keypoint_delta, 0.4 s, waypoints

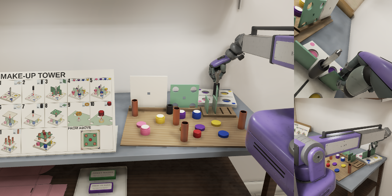R 364 445 1285, 0 100 6, -99 -1 16, 0, tips 15 39 122, 24 55 121, 7 54 123, -8 28 64, -17 31 57. Base. Camera 538, 0 39 92, 100 1 0

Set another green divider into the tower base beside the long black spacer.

R498507486497499515506499514t501513495i499496499m499492496r500500499l501500501
